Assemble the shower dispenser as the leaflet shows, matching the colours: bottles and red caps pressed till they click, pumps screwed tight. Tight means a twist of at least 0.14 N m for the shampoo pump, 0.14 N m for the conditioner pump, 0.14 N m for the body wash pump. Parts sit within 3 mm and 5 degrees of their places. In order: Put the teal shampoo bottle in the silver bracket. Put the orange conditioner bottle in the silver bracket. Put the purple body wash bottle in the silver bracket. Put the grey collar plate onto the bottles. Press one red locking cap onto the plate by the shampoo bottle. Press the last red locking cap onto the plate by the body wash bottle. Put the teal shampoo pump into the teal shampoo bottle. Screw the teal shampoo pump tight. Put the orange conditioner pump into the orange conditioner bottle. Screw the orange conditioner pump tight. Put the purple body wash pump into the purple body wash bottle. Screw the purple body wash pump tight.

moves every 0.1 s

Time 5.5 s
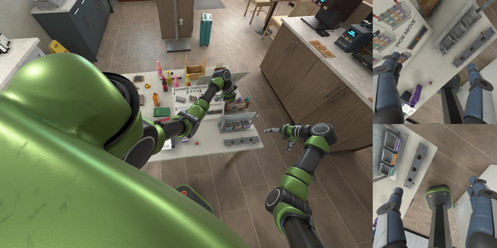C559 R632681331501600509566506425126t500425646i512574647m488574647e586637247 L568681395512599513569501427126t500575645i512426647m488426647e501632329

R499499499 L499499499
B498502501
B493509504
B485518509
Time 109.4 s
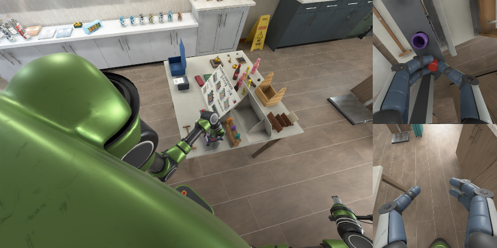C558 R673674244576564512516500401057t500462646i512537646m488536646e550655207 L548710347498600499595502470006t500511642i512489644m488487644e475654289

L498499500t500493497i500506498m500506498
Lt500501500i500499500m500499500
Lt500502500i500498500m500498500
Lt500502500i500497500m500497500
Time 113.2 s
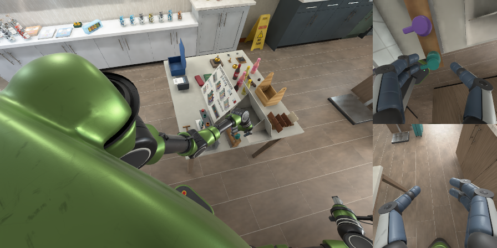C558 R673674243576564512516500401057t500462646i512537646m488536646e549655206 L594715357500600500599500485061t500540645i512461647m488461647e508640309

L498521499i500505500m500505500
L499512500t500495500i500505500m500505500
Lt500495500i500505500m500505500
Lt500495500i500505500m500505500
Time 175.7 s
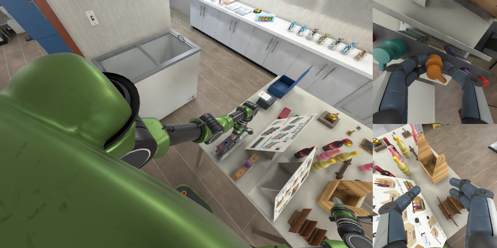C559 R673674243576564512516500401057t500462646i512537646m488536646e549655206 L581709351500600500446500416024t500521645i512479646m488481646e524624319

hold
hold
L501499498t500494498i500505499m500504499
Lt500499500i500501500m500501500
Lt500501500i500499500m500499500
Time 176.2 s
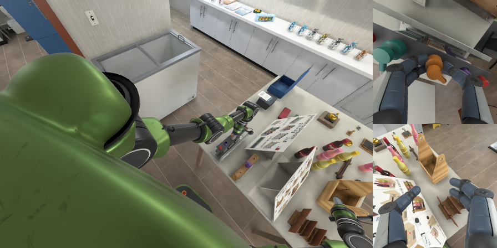C558 R673674243576564512516500401057t500462646i512537646m488536646e549655206 L581709351500600500446500416025t500521645i512479646m488481646e524624319

L501499498500496500500t500502500i500497500m500497500
L501499498500477500500t500503500i500496500m500496500
L501499499501456500500t500504500i500496500m500496500
L499499499500440500500m500497500
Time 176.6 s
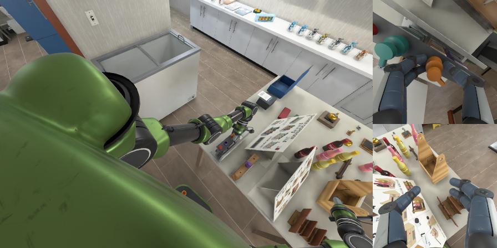C558 R672674243575564512516500401057t500462646i512537646m488536646e549655206 L582709351500600501466500406032t500525645i512475646m488477646e521627318

L498499499500434500500m500497500
L498499499499433499500t500501500
L498499499500433499500t500501500
L499499499500433499500t500501500m500499500
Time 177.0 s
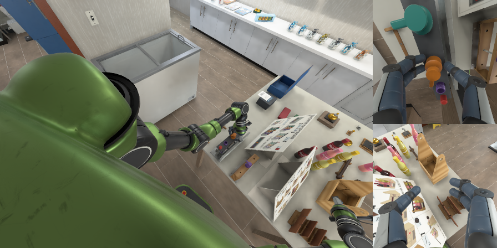C558 R673674243576564512516500401057t500462646i512537646m488536646e549655206 L582709351499600501544501410036t500527645i512474646m488474646e508638312

L499499499500432499500
L499499500500432499500i500499500
L499499500500432499500i500500501
L499499500501434499500t500496499i500503499m500503499
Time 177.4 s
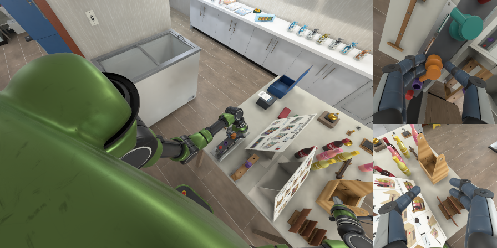C558 R673674243576564512516500401057t500462646i512537646m488536646e549655206 L582708351499600499596501472037t500527645i512473647m488474646e498646303

L499499500501437499500t500497500i500503500m500503500
L500499500502455499500t500496501i500506500m500504501
L500499500502476499500t500497501m500503501
Lt500496500i500505500m500504500
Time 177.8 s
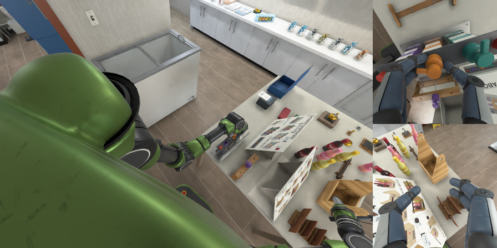C558 R673674243576564512516500401057t500462646i512537646m488536646e550655206 L582708352500600500595500530030t500524646i512477647m488477647e494649297

Lt500497499i500503499m500502499
Lt500491497i500507498m500507498
Lt500486495i500512496m500510497
hold
Lt500486495i500513496m500510497
hold
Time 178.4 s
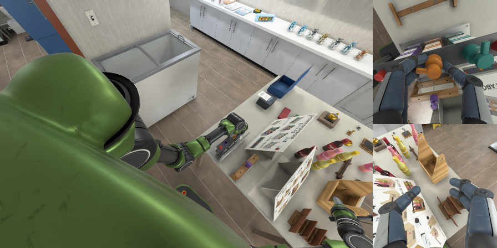C558 R673674243576564512516500401057t500462646i512537646m488536646e549655206 L582708352500600500595500531024t500521645i512478647m488481646e494649297

L499499500500503500500t500487495m500509497
L499500499500520500500t500488496
L498500499499540500500
L498500499499556500500
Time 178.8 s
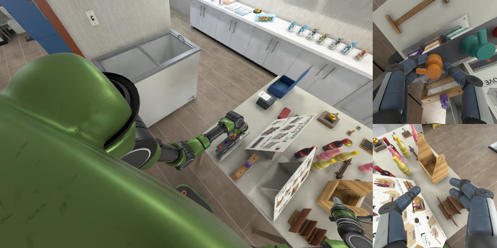C558 R673674243576564512516500401057t500462646i512537646m488536646e549655206 L582709351499600500600501503024t500521645i512479646m488481646e494649299

L499500500499562499500t500486495i500514496m500509497
L499499500500554499500t500484494i500515495m500511497
L500499500500542499500t500483493i500517494m500512496
L500499500500532499500
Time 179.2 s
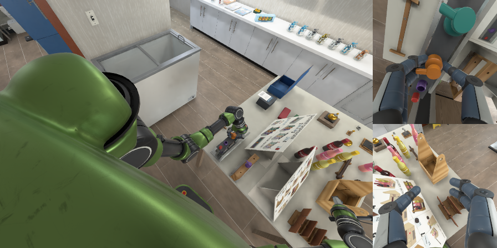C558 R673674243576564512516500401057t500462646i512537646m488536646e550655206 L582709351500600501583501445023t500520644i512478646m488481646e500645305

L500499500499528500500
L500499500499527500500
L500499500499527500500
L500499500500527500500
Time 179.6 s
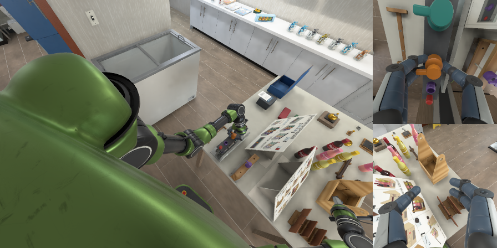C558 R673674243576564512516500401057t500462646i512537646m488536646e550655206 L582709351500600500561500421023t500520644i512478646m488481646e504642310

L500499500500526500500
L501499500500519500500
hold
hold
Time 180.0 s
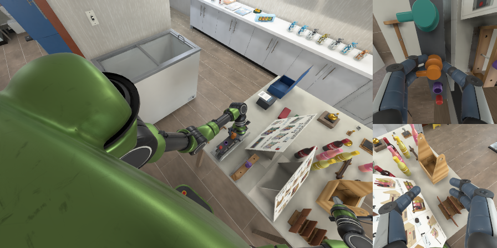C558 R673674243576564512516500401057t500462646i512537646m488536646e550655206 L582709351500600500545500411023t500520644i512479646m488481646e508639312

Lt500483493i500517494m500513495
Lt500482493m500514495
L499499499500500500500
hold
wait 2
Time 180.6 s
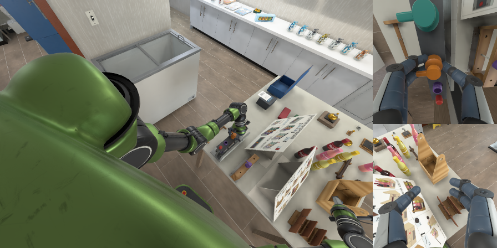C558 R673674243576564512516500401057t500462646i512537646m488536646e549655206 L581709351500600500545500411023t500520644i512479646m488481646e508639312

L499499499500500500500
hold
hold
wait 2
L499499499500500500500
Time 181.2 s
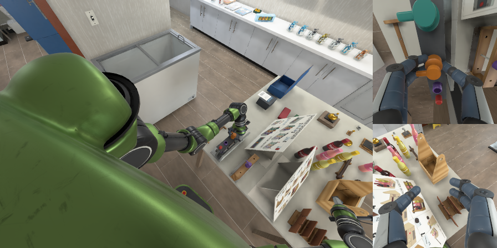C558 R673674243576564512516500401057t500462646i512537646m488536646e549655206 L581709351499600500546500411023t500520644i512479646m488481646e507639312

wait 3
Lt500489497i500511497m500509498
Lt500498500i500502500m500502500
Lt500501500i500499500m500499500
Lt500502500i500498500m500498500
Lt500503499i500497499m500497499
